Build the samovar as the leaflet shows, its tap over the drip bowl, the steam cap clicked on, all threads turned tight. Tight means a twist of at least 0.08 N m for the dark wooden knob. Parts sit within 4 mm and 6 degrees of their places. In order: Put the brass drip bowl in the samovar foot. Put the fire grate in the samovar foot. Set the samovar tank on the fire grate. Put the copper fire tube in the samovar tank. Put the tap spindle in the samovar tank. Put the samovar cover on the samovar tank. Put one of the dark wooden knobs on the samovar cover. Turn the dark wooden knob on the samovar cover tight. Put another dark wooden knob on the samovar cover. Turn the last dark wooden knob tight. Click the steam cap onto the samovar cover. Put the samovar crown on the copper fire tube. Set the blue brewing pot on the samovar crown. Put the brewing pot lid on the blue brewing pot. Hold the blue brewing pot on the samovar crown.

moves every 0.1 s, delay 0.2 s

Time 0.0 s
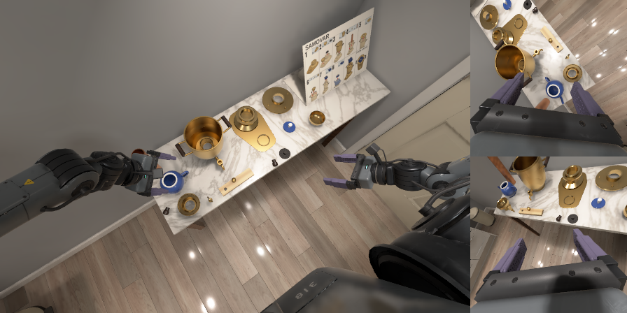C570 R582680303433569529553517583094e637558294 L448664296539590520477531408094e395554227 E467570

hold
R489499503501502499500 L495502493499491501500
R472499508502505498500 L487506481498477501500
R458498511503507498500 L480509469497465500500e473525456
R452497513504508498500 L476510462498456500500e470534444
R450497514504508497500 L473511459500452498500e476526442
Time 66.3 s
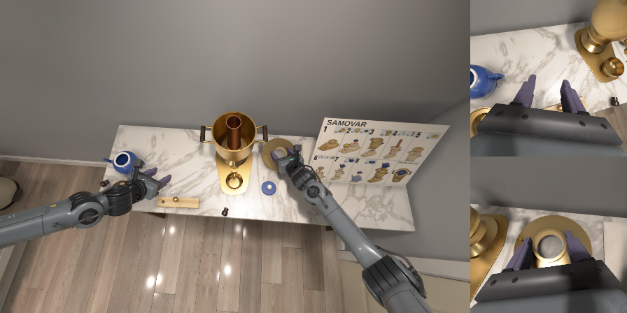C569 R549720342479562575596500527064e589640227 L433693309526578557589503455050e359590241 E505569

R499489500 L448510498497511501500
R500496500 L447510498498510501500
L447509498498510501500
L447510497497511501500
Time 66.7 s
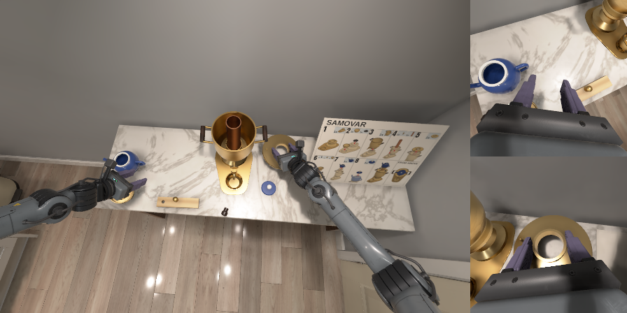C569 R549711342479562576596499527064e593639225 L407699308535581548579502439050e356583235 E505569

L448510499498511501500
L449510499498510502500
L449510497497510502500e505507513
L451510498498510501500
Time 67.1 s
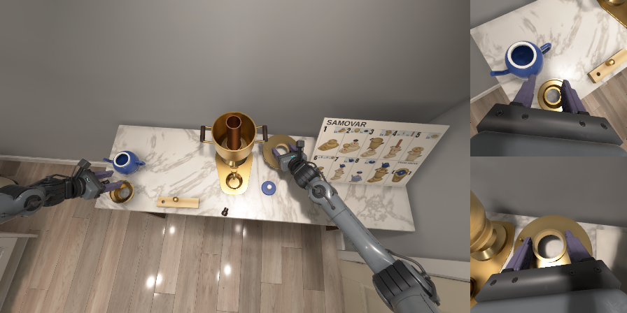C569 R549711342479562576596500527064e593639225 L383703307541583539568501427050e355583235 E505569

L462510500499508501500
L476512498499505501500
L489511499
L496508500
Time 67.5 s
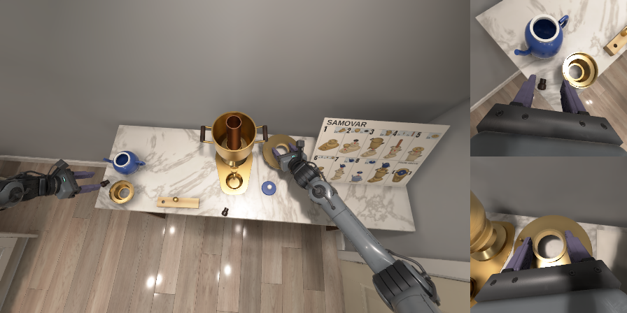C569 R549711342479562576596500527064e593639225 L364706307544584532558501419050e358587240 E505569

L499504501
hold
hold
R500498498
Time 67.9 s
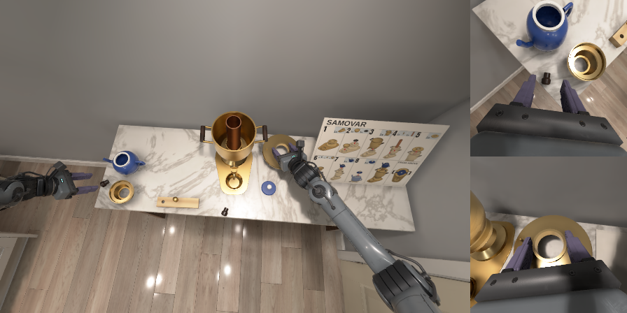C569 R549711342479562576596500527064e593639225 L360710306544585530555500417050e360591243 E505569

R496491487
R492484474e511501476
R489479464e515500469
R488474461500499501500e518497468 L500501499
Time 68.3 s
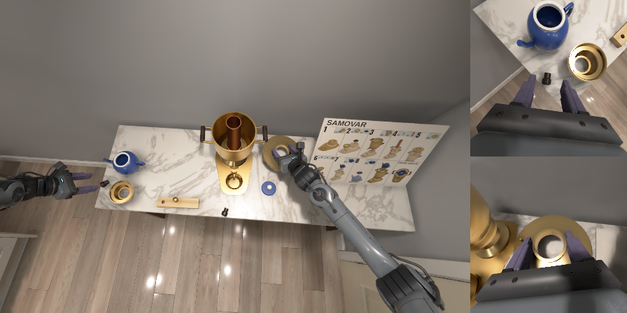C569 R548708338479562576596499527064e594639223 L360710306544585530556500417050e360591242 E505569

R486468462
R486465466501499500500
R484462471
R484458476500498500500
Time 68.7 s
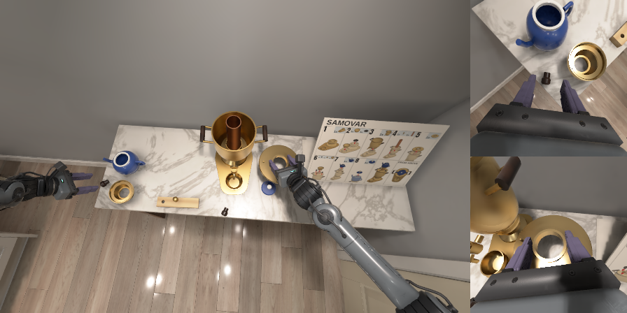C569 R542696321478562575596500528064e602637209 L360711306544585530556500417050e360591243 E505569

R485455484
R486455492
R487460498
R489465502501499500500e498501506
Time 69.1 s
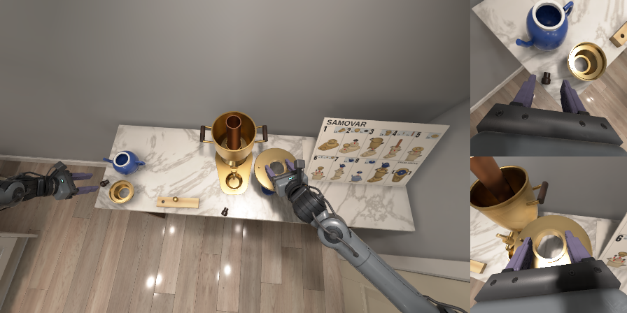C569 R535678312477562575596500529064e607634203 L360711306544585530556500417050e360591243 E505569

R489464506e494503510
R486461509500499501500
R480460515500499501500
R475461521
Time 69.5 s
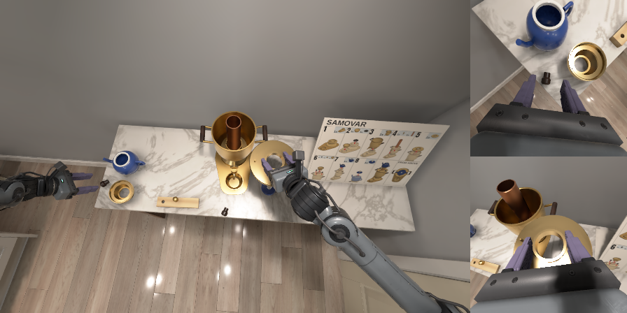C569 R531664312477562575595499530064e607634206 L360711306544585530556500417050e360591243 E505569

R470467527500499500500
R467475531e457512536
R465484534501499500500e462505538
R465492535e469497539
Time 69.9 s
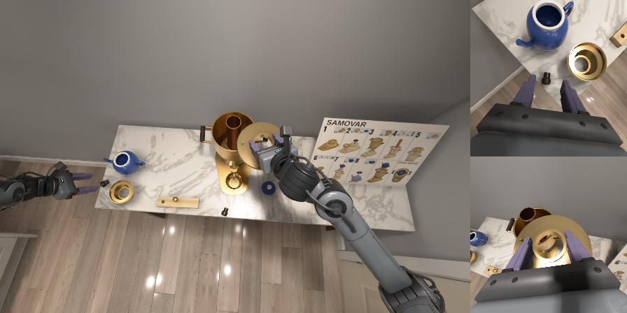C569 R519647323475562574595500531064e595639220 L360711306544585530556500417050e360591243 E505569

R466495535500499501500e473492538
R468497533500498501500e476490535
R477504524e486491524
R487511514e495494513
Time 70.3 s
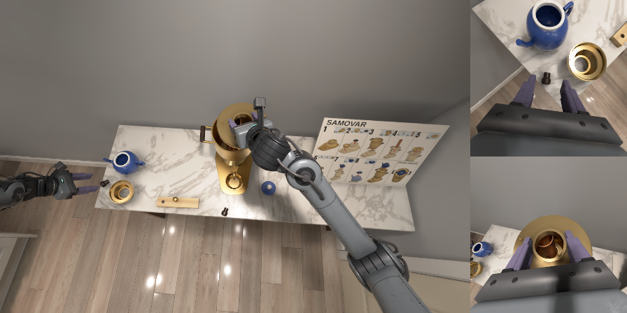C569 R504644338474562574595500533064e580639237 L360711306544585530556500417050e360591243 E505569

R495511505e501497505
R500507501e502499500
R501503500
hold
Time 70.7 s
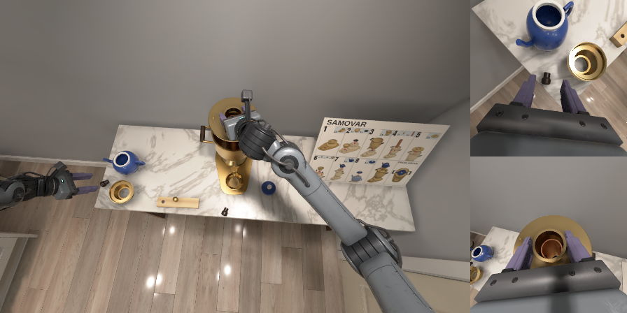C569 R498647344474562574594500533064e576636244 L360711306544585530556500417050e360591243 E505569

hold
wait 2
R500502501
R500505501500500499500
R500511500
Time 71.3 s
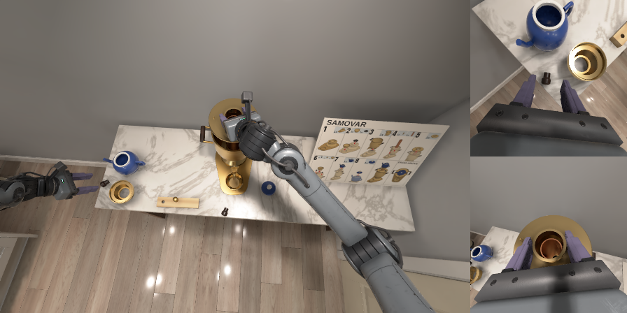C569 R498648344473562574594500534064e577636244 L360711306544585530556500417050e360591243 E505569

R500517500
R500521500
R500522500
R500520500
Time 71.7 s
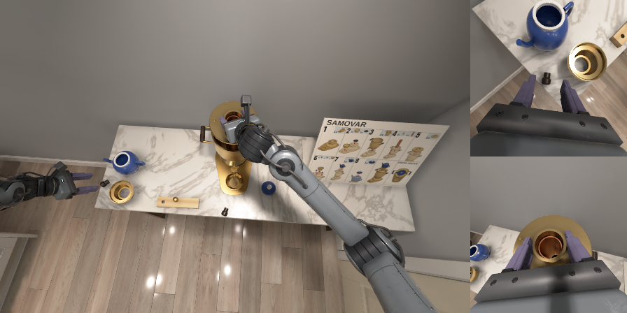C569 R498653344474562574594500534064e578635244 L360711306544585530556500417050e360591243 E505569

R500518500e501502496
R500514499
R500511499
R501508500
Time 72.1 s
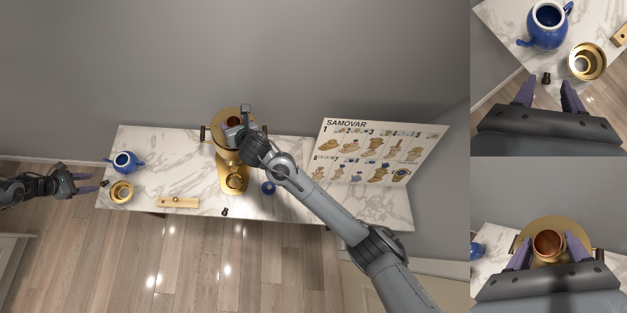C569 R498662344474562574594500534064e580635243 L360711306544585530556500417050e360591243 E505569

R501507501
R500504500
hold
hold
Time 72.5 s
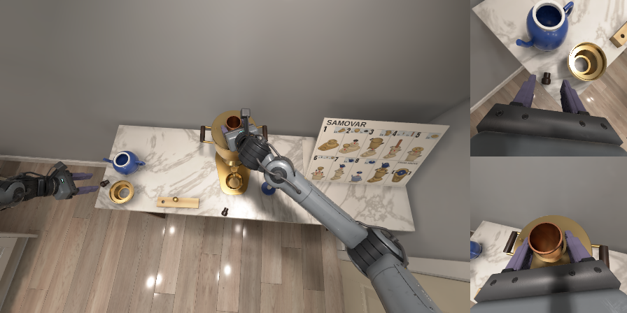C569 R498667344474562574594500533064e580636243 L360711306544585530556500417050e360591243 E505569

R500501500500500500516
hold
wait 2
R500501500
hold
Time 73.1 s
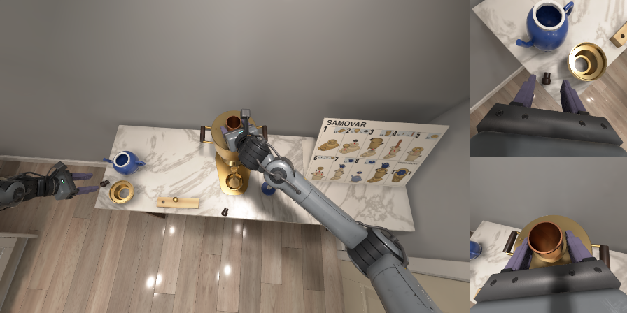C569 R498667344474562574594500533066e580636243 L360711306544585530556500417050e360591243 E505569

R501493497 L501506501
R504480490 L502516504499500500500
R506473485500500500469 L505523505
R506472482500501500500 L507524504
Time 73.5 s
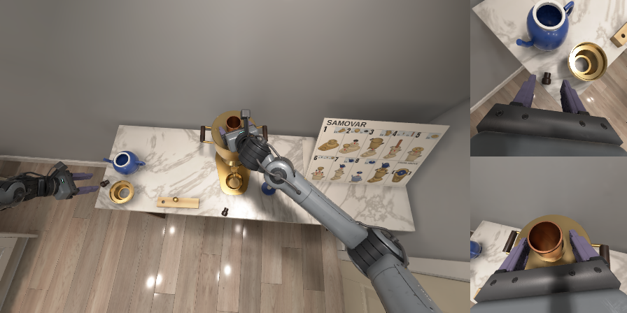C569 R498666344474562574594500534080e580636243 L360712306544585530556500417050e361592243 E505569

R501482478498503500500 L505522503
R497500474496507500500e502502496 L503519503
R493515469496510500500e504497503 L503514503500500500460
R491525463495512500500e506490513 L501506501500500500460
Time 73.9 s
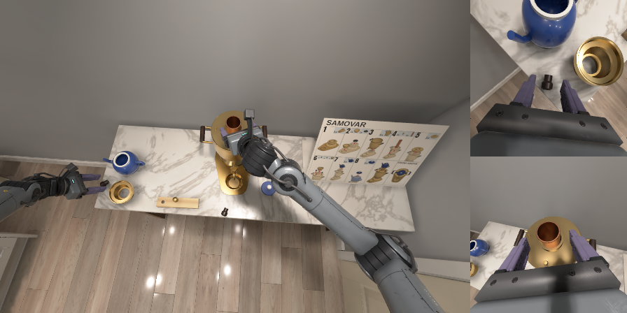C569 R500656336475563574595500532076e584636240 L362722308544585529555499417050e368602247 E505569

R491528461494512500500 L500501500500500501460
R491528463494512500500
R492525468495511500500
R494521473496509500500 L500500500500500499466
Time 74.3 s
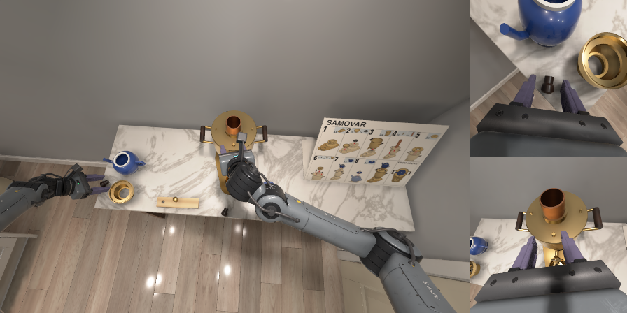C569 R497665320487568572599502515049e586633244 L363725309544585529555499417049e371606249 E505569

R494521472495509500500
R492525467494510500500
R490530462494511500500 L500494500
R491532461494513500500 L499483501
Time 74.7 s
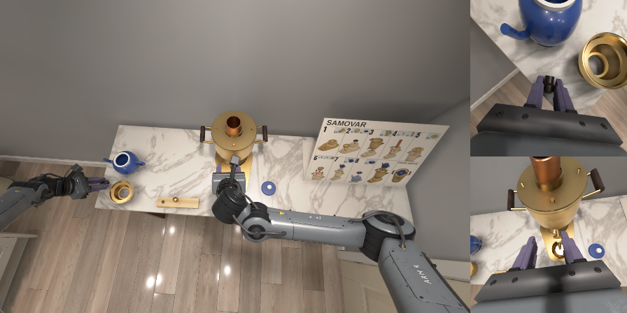C569 R494675307498573568600503500049e581628253 L363725309545585529555499417023e371607249 E505569

R491534461494513500500 L499476500
R492535462493513500500 L499477499
R495537463493513500500 L501485499
R498539467494513500500 L501494500
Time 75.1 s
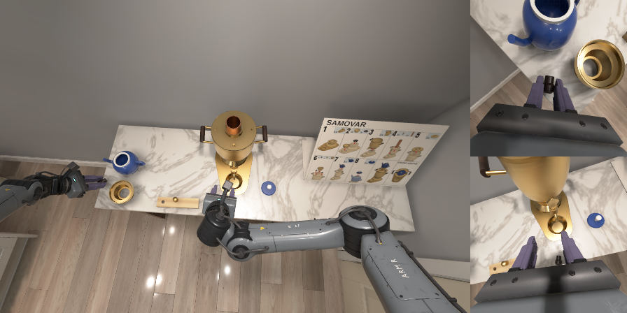C569 R490687292508578562599503484049e570630255 L363721309544585529556500417023e366600247 E505569

R499535475495510500500
R500527485496506500500
R500518493498503500500
R501510498
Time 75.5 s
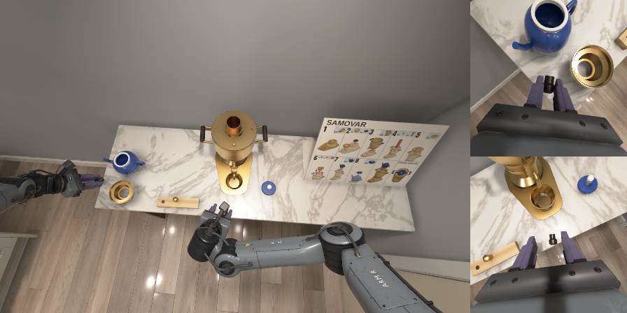C569 R488705276519584551593501463049e562637245 L363715309544585529555499417023e364596246 E505569

R500505500
hold
R500501500
hold
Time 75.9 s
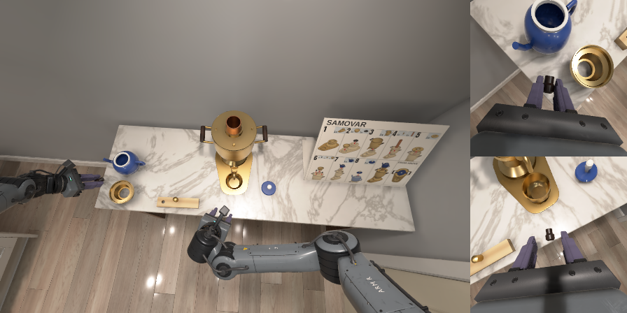C569 R488711274521585549592500461049e560640242 L363715309544585529555499417023e364596246 E505569

hold
hold
L514491504497489497500
L529481508493476492500
L538475510490469488500
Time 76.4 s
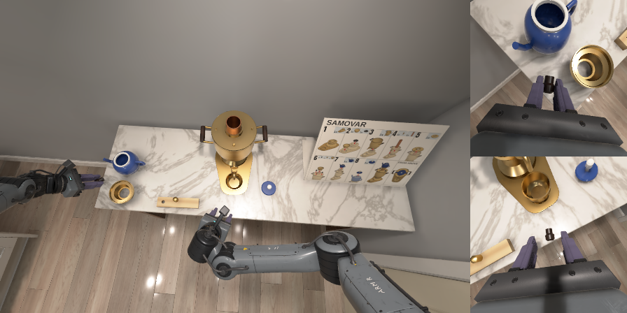C569 R488711274521585549592500461049e560640241 L363715309544585529555499417023e364596246 E505569

L542473511489465486500
L546473512489464484500
L547473513489464483500
L547474512489464482500
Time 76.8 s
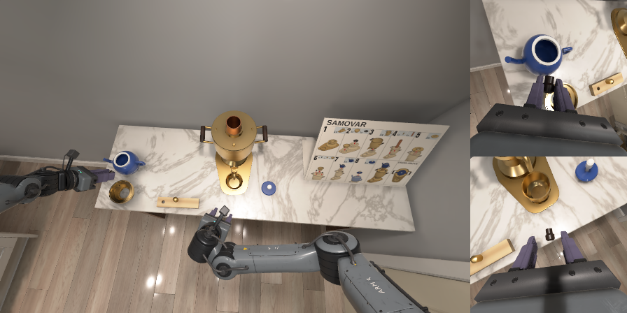C569 R488711274521585549592500461049e560640241 L381704314543582538586475456023e358588239 E505569

L546475513490464481500
L546478513490465480500
L545479513490468480500
L539483511492473483500
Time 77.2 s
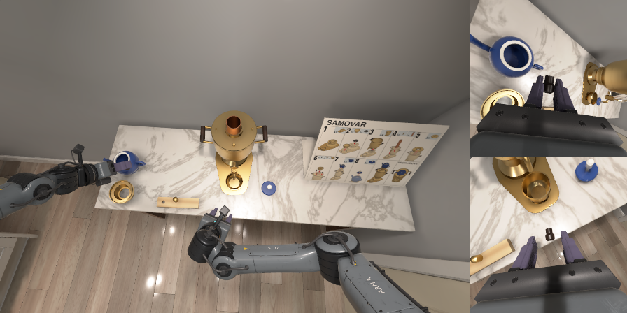C569 R488711274521585549592500461049e560640241 L401693319541577548585448511023e356584235 E505569

L534486509494477485500
L535486510493476483500
L539485511492473480500e506509511
L545483513492471478500
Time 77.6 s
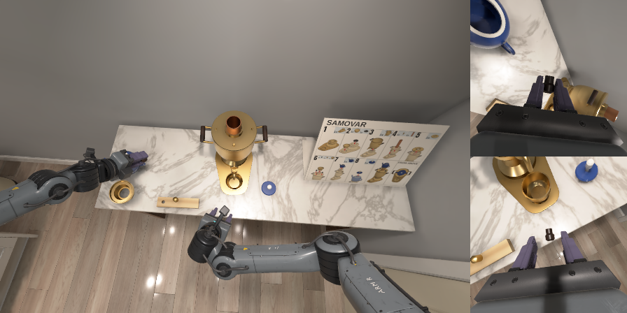C569 R488711274521585549592500461049e560640241 L416686323540574555561434544023e357586236 E505569

L548480515492470476500
L548480514491469474500
L548479514491469473500
L548478514492470473500
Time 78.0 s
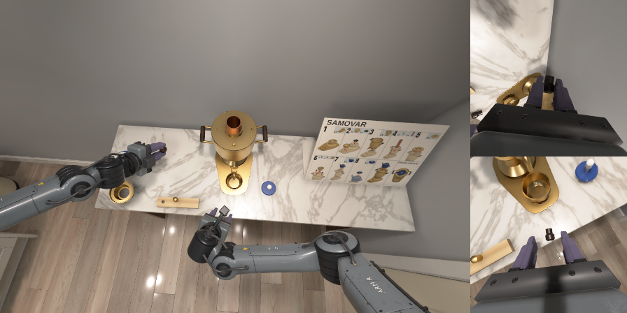C569 R488711274521585549592500461049e560640241 L438677329537568564505430571023e360591242 E505569

L548478515493471472500
R500500500 L548479515493472471500
L548479515493472470500e529529517
L547478514494473469500
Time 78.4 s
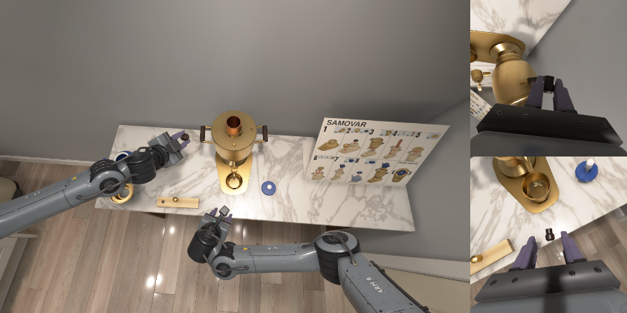C569 R488711274521585549592500461049e560640241 L459668335534561572446450568023e368602248 E505569

L545480514495475470500
L534491510496481477500
L523500507497488484500
L511506503499494492500
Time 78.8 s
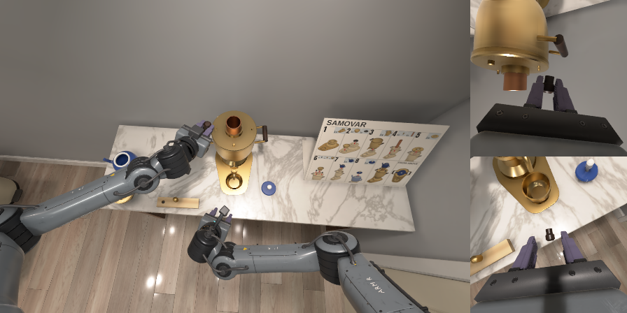C569 R488711274521585549592500461049e560640241 L479660341530554579410489542023e382616254 E505569

L503506501
L500504500500500500500
L500502500
hold
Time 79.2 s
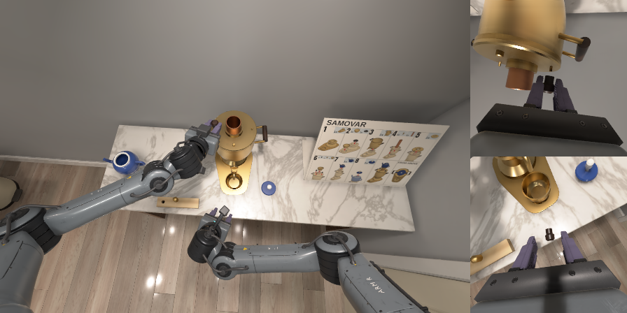C569 R488711274521585549592500461049e560640241 L484662343529552580406499535023e389622255 E505569

hold
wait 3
L500502500500500499500
L500504500
L500506500
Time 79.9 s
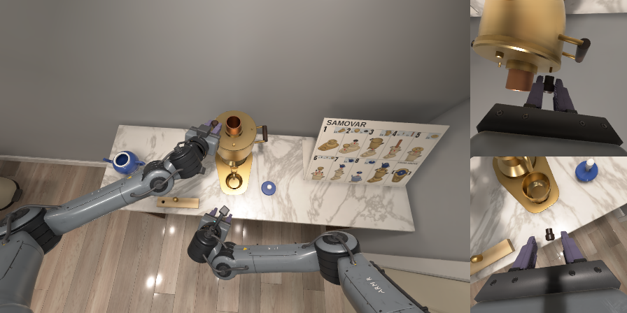C569 R488711274521585549592500461049e560640241 L484662343529552580406499535023e389622255 E505569

L500507500
L500508500e500499502
L500507500
L499504500
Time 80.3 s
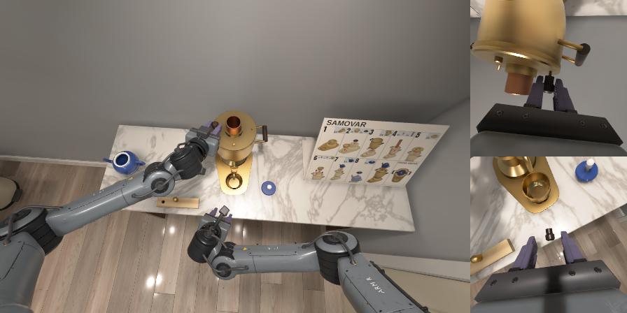C569 R488711274521585549592500461049e560640241 L484664343530552580406500535023e390623254 E505569

hold
hold
L500500500
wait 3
L500500500500500500510
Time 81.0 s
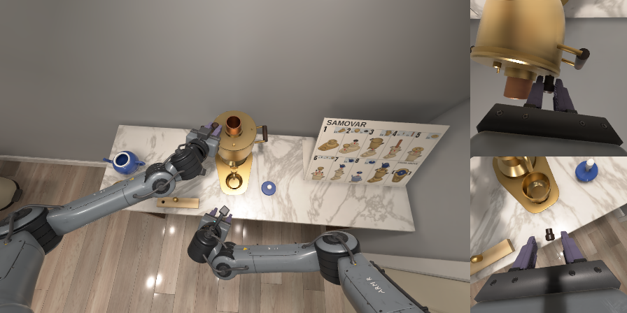C569 R488711274521585549592500461049e560640241 L484666343530552580406500535023e390622255 E505569

L500500500500500500509
hold
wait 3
L500501500497500501500
L501502500489500503500
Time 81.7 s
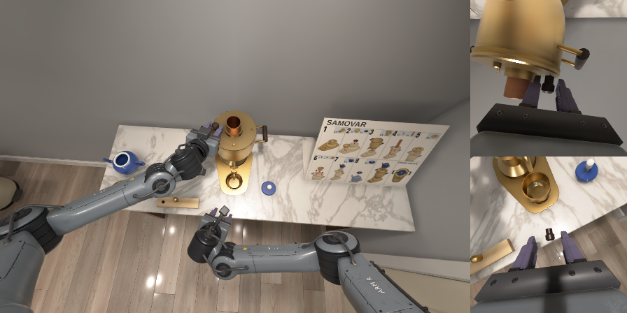C569 R488711274521585549592500461049e560640241 L484666343530552580406500535032e390622255 E505569

L501502501484500506500
L500501502482500507500
L500501501481500507500e536517508
L499501500481500507500
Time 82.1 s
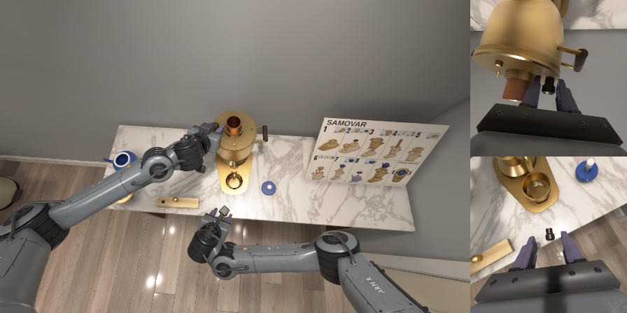C569 R488711274521585549592500461049e560640241 L484667343526567570406500535032e392623257 E505569

L499501499481500507500
L500500499481500507500e552498528
L505498499483501506500e528472543
L503498500486500505500e502449551
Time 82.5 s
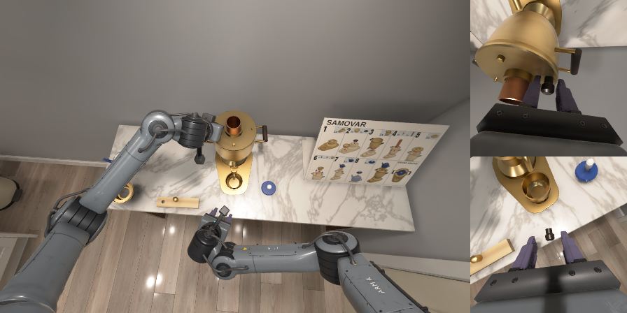C569 R488711274521585549592500461049e560640241 L484667343520583552406500535032e410629261 E505569

L496500500488499505500e495445545
L496500499488499505500e500450535
L499500498488500504500e508456528
L499499500488500504500e512459523
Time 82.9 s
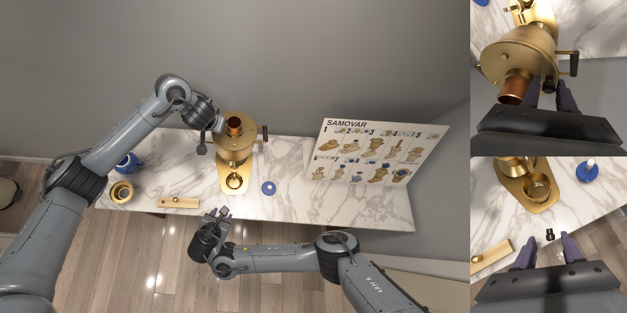C569 R488711275521585549592500461049e560640241 L484666342512594531406500535032e415612280 E505569

L499499499488500504500e517461521
L500498499487500505500e523460519
L499497499486500505500e530462517
L499497501489500504500
